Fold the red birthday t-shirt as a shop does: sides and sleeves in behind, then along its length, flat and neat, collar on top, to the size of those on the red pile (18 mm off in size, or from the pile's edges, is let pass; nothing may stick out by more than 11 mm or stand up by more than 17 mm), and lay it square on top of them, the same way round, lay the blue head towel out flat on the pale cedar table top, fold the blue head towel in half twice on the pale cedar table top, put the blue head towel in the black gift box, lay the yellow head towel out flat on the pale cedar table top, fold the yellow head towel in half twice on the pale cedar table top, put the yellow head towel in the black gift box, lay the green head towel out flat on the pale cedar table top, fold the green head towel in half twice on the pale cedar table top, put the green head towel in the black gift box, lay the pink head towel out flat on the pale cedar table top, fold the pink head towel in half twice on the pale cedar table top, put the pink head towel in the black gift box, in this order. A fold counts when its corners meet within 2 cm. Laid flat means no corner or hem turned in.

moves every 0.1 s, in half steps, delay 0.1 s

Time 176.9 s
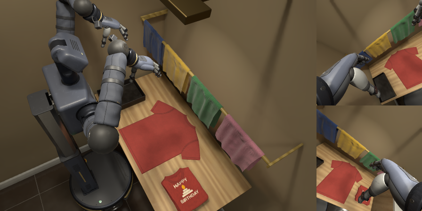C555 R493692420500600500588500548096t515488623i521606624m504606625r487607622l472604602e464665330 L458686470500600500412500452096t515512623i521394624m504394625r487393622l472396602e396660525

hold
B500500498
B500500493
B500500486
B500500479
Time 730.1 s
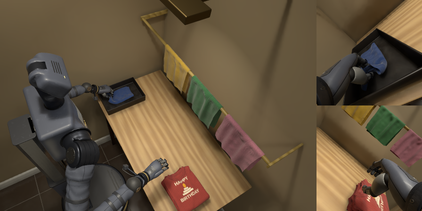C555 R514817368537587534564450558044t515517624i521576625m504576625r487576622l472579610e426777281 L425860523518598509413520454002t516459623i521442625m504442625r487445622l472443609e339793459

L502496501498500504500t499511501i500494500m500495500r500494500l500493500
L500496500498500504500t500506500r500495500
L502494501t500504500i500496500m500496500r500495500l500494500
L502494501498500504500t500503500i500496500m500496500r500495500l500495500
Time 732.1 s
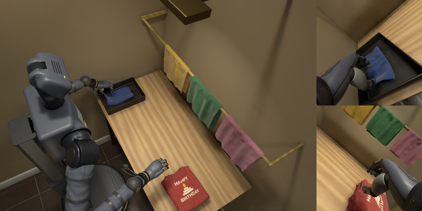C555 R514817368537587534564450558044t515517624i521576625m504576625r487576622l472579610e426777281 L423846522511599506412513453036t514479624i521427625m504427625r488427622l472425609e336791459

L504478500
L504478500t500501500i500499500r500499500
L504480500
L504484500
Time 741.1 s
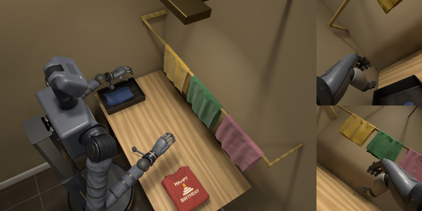C555 R527814409556557560539418542046t515516624i521577625m504577625r487577622l472579610e438803311 L463819539552578535435563456043t515482624i521423625m504423625r487423622l472421609e361812464

L521506512487504523500t501495500i500503500m500502500
L522508515486506525500t500499500m500503500r500503500l500503500
L522510515485506524500t500495500i500503500m500501500r500502500
L522512515484504526500t499500500i500502500m500503500r500503500l500503500
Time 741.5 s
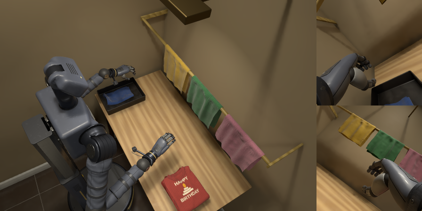C555 R527814409556557560539418542046t515516624i521577625m504577625r487577622l472579610e438803311 L467821541540588526425548454038t516479624i521426625m504425625r487425622l472423609e367811471

L523512513486504526500t500497500i500502500m500501500
L522512515486506526500t500492499i500504500m500503500r500502500l500502500
L522514515484506526500t500499500i500501500m500500501
L520516514484504526500t500495499i500503499m500502499r500502500l500502500
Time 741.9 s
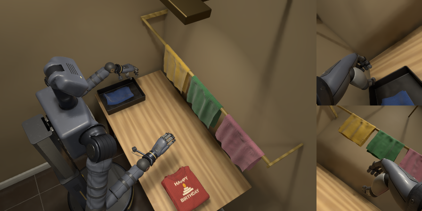C555 R527814409556557560539418542046t515516624i521577625m504577625r487577622l472579610e438803311 L471824544523596514416527452030t515474624i521429625m504427625r487428622l472426609e375808482

L520518514486504526500t500503501i500501500m500503500
L519518516486504525500t500498500i500502500m500501500r500503500l500503500
L520520514486502525500t500502501m500503501r500502500l500502500
L518522513486502526500t500497500m500501500r500502500l500503500
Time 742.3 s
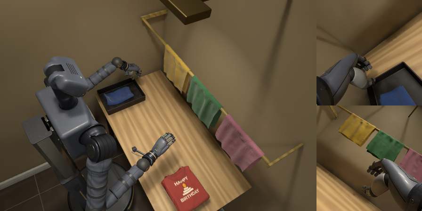C555 R527814409556557560539418542046t515516624i521577625m504577625r487577622l472579610e438803311 L475829547503600501412503453028t515474624i521431625m504429625r487431622l472429609e388802493

L518526513486500526500t500491498i500504499m500503499
L517528515486500526500t500499500i500500501m500501500r500502500l500502500
L517532515487500527500t500496499i500502500m500502500
L517532515488500525500t500503501m500503500r500502500l500502500
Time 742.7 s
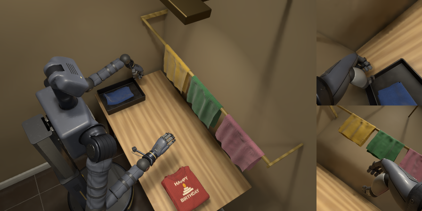C555 R527814409556557560539418542046t515516624i521577625m504577625r487577622l472579610e438803311 L477835550482598490414480454022t515470624i521433625m504432625r487433622l472431609e401795499

L515530511490500522500t500498500m500501500
L510524511491500520500t500494498i500504499m500501499r500502500
L507518508493500515500t500499500i500501500m500501500r500501500
L505512504496500509500t500495499i500503500m500502500
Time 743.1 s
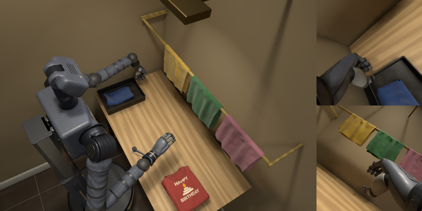C555 R527814409556557560539418542046t515516624i521577625m504577625r487577622l472579610e438803311 L479840552469594483417465456016t515466623i521436625m504434625r488434622l472432609e410790502

L501508503t501491497i500505499m500504499
Lt500504501i500498500m500499500
Li500497501m500500501
Lt499510503m500499501
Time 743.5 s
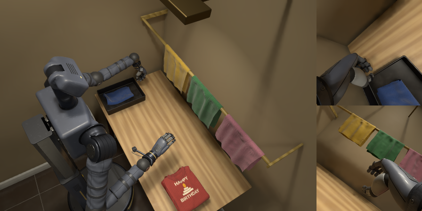C555 R527814409556557560539418542046t515516624i521577625m504577625r487577622l472579610e438803311 L480841552467593482418462456016t515467623i521436625m504435625r488435622l472432609e413787502

L501498498
L500494496502500496500
R499500502501500498500 L499488493504500491500t500501500m500499500r500499500l500499500
R499498502504500497500 L498480490508502484500
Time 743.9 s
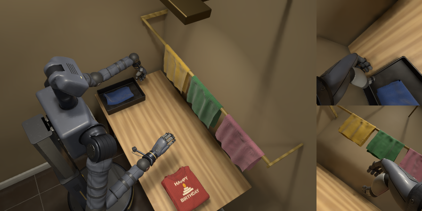C555 R527814409556557560539418542046t515516624i521577625m504577625r487577622l472579610e438803311 L480840551470594484417466456021t515471625i521435626m504435625r488435622l472432609e411789502

R498498504504500497500 L500474487510502478500t500502500i500499500m500498500r500498500
R497498505504500497500 L500468482512500475500m500499500r500499500l500499500
R498498508504500495500 L499464478514502471500t500502500i500498500m500498500r500498500l500498500
R498496510504500495500 L499462478514502469500m500499500r500499500
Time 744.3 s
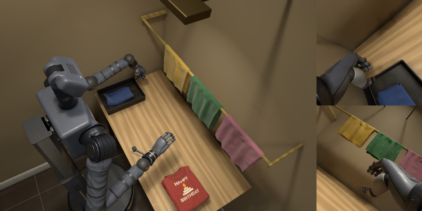C555 R527813410558554561537416539046t515516624i521577625m504577625r487577622l472579610e438804312 L481834548487599493412486455024t515473624i521434626m504433625r487433622l472431609e400796498

R499494511504500495500 L500464476514502471500t500502500i500498500m500498500r500498500l500498500
R499494511504500495500 L502466477514502471500m500499500r500499500
R499494513504500495500 L502468477514502469500t500502500i500498500m500498500r500498500l500499500
R500492513504500495500 L503468475514502469500m500499500r500499500l500499500
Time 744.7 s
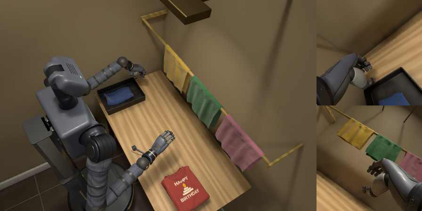C555 R527812413560550563534413536046t515516624i521577625m504577625r487577622l472579610e437805315 L482826543509599505411511456028t514475624i521432626m504431625r487431622l472429609e390803492

R500492515504500495500 L504470473514500469500t501502500i500498500m500498500r500498500l500498500
R498494514507500494500 L503472475514500469500m500499500r500499500
R500494515507500494500 L505472476516502470500m500499500r500499500
R499492517508500493500 L506472474516504470500t500501500i500499500m500499500l500499500
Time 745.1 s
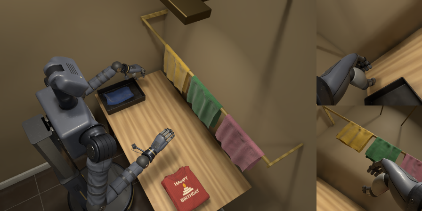C555 R527810416561545565531410532046t515516624i521577625m504577625r487577622l472579610e438807318 L483820538532594516416535459031t515476624i521430626m504430625r487429622l472427609e382808484

R498490519510500489500 L506474474514504471500t500501500i500499500r500499500l500499500
R500490520510500487500 L506476474514504471500i500499500m500499500r500499500l500499500e477516459
R501486522509500486500i500501500r500501500l501501500 L506474472514502469500t500502500i500499500m500499500r500498500l500498500e477514459
R500486524510500489500 L506476472514502469500i500499500m500499500e474512466
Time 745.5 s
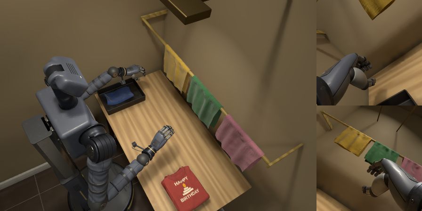C555 R527807420565534568522406526046t515516624i521577625m504577625r487577622l472579610e438809322 L486813533552582524425557466034t515477624i521429626m504429625r487428622l472426609e377811475

R499484526510500489500 L508476473514504469500t500502500i500498500m500498500e474508475
R500484529510500487500 L508476473514504469500r500499500e474504479
R500484529510500487500 L509478471514502469500t500501500r500499500l500499500e473500487
R499484530510500487500 L510480469514502469500t500501500m500499500e472496498
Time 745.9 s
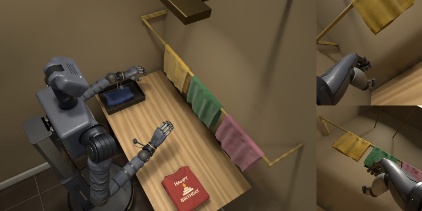C555 R527804426567524570515403520046t515516624i521578625m504577625r487578622l473580610e439811327 L488808528567568530437574474037t515479624i521427626m504427625r487427622l472425609e373812471

R501484531510500489500 L511482472514504469500t500502500i500499500m500499500r500499500l500498500e473492510
R501484531510500489500 L511482472514504469500r500499500
R501486531510500487500 L511482472514504469500t500502500i500498500m500499500r500498500
R500486533510500487500 L511484472514504469500m500499500l500499500
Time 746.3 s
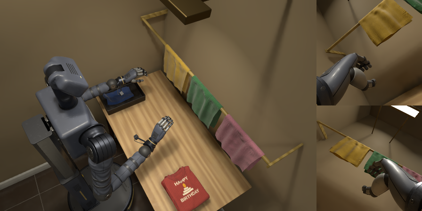C555 R527800433569511571505401511046t515516624i521578625m504577625r487578622l473580610e442814336 L491803521582544535458590486040t515481624i521426626m504426626r487425622l472423609e367810474

R501488531510500487500 L512484475514502469500m500499500l500499500
R501488531511500485500 L514486474514502469500m500499500
R501490531512498484500 L515484472513504468500t500501500i500499500m500499500r500499500l500499500
R500492533514498484500 L516486474513504468500
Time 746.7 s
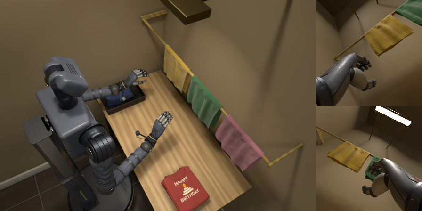C555 R527797439570500572496400504046t515516624i521578625m504577625r487578622l473580610e445815341 L493799516590524537476597495042t515482624i521425626m504425626r487424622l472422609e367809477

R502492534515498483500m500501500 L518488475513504468500t500501500m500499500r500499500l500499500
R501492536515498483500e542504537 L518488475514504469500t500501500
R501492536515498483500e548500534 L518488475514504469500t500501500i500499500m500499500r500499500l500499500
R501492536515500483500e543498540 L521490474513504468500
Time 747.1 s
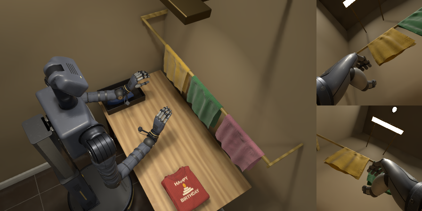C555 R527794447567481571481402491046t515516624i521578625m504578625r487578622l473580610e455816352 L498795510593495536502600507044t515483624i521424626m504424626r487423622l472421609e377809480

R502492538515500483500 L523490475513504468500t500501500i500499500m500499500r500499500l500499500
R502492538512498484500 L524490478514504471500
R502492538512498484500t500499500r500501500l500501500 L524492478514504471500t500502500i500499500m500499500r500499500l500499500
R502494534511500485500 L521494479510502474500
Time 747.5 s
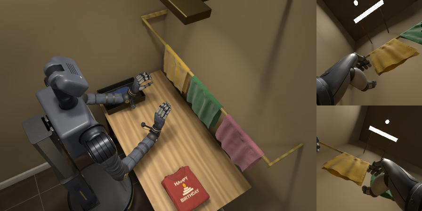C555 R527792454564467569471406482047t515516624i521578625m504578625r487578622l473580610e461816360 L502792506591474532522596515045t515483624i521423626m504423626r487422622l472420609e387810479

R502496529510500487500 L517494482508502477500
R501496522509498491500 L513496486508502484500
R500496513505498494500 L509496491505502489500
R499496506
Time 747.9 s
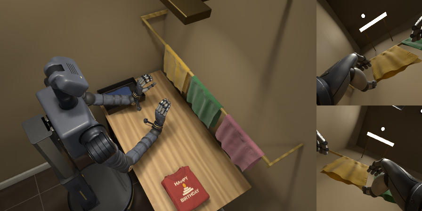C555 R527791460560456567463411475047t515516624i521578625m504578625r487579622l473581610e467813371 L505791502586458528538590520047t515485624i521422626m504422626r487422622l472420610e401808478

R499498502 L501498498501500498500
hold
L500500500
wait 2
L499500502
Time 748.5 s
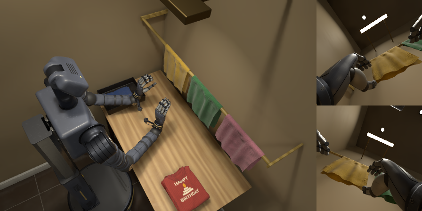C555 R527791461560456567462411475047t515516624i521578625m504578625r487579622l473581610e467813371 L505791502586457528538590521047t515485624i521422626m504422626r487422622l472420610e402808478

R501502498
L499500502
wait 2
R502498501
R504494502 L503496504
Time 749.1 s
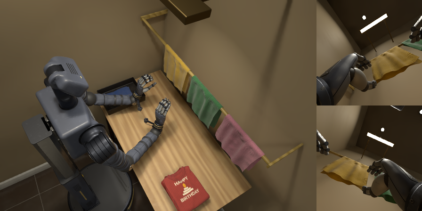C555 R527791460560456567462411475047t515516624i521578625m504578625r487579622l473581610e467813371 L505791502586457528538590521047t515485624i521422626m504422626r487422622l472420610e402808478

R507490503 L506492505
R513486506 L511486510
R518482508 L515482511
R524478511 L519478516
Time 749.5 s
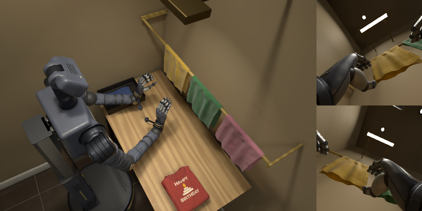C555 R529788461560456567462411475047t515516624i521578625m504578625r487579622l473581610e469812372 L507789504586457528538590521047t515485624i521422626m504422626r487422622l472420610e404807479

R527476513t500501500i500499500r500499500l500499500 L523476517t500499500
R529476514i499500500 L525476518
R531478514 L527476517
R531476514 L528478515
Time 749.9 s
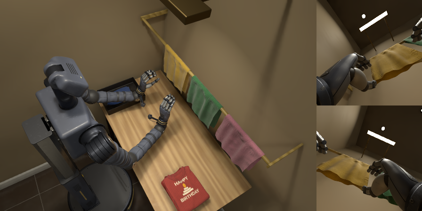C555 R534784464560456567462411475047t515516624i521577625m504578625r487578622l473580610e473811375 L511784507586457528538590521047t515484624i521422626m504422626r487422622l472420610e407805481

R531478514i500499500 L530480516
R530482516i501500500m500499500 L530480516
R532482517 L530482516
R528486515 L528486515
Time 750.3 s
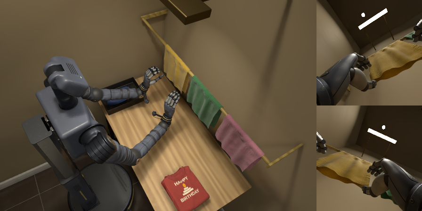C555 R541780467560456567462411475046t515516624i521577625m504578625r487578622l473580610e478808379 L517780511586457528538590521046t515484624i521422626m504422626r487422622l472420610e414802482

R525490512 L525488512
R518492508 L518492508
R513492506 L513496506
hold
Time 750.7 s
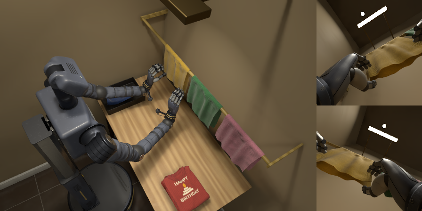C555 R547777470560456567462411475046t515516624i521577625m504577625r487578622l473580610e482805383 L523777514586457528538590521046t515484624i521422626m504422626r487422622l472420610e421798483

L502498501
R500500500
hold
hold
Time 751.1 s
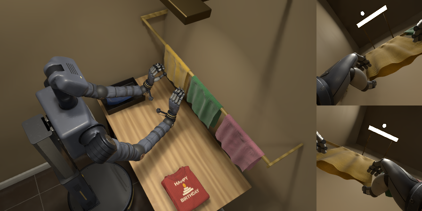C555 R547777471560456567462411475046t515516624i521577625m504577625r487578622l473580610e483804383 L524777514586457528538590521046t515484624i521422626m504422626r487422622l472420610e421797483

hold
hold
R500498500t500499500i500501500m500501500r500501500l500501500 L500498500t500501500
R500494500t500498500i500502500m500502500r500502500l500502500 L500494500t500502500i500498500m500498500r500498500l500498500
R502488501500502500500 L500488500
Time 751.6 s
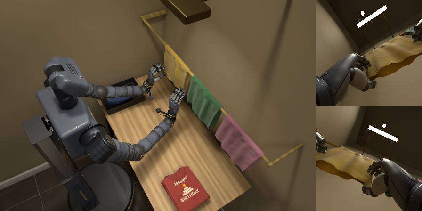C555 R548776471560456567462411475047t515516624i521578625m504578625r487579622l473581610e483804383 L524776514586457528538590521047t515485624i521422626m504422626r487421622l472419610e421797483

R502486501 L500484500i500499500
R500482500 L500480500
R500480500 L498478499
R500478500 L498478499
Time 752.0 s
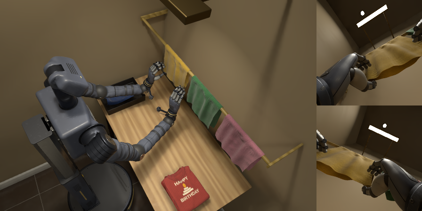C555 R548773471561456566462411475049t515515624i521579625m504579625r487580622l473582610e483805383 L524773514586457528538590521050t514486624i521421626m504420626r487420622l472418610e420798484

R500478500 L500478500
R500480500 L500478500
R500482500 L500482500
R500486500 L500488500
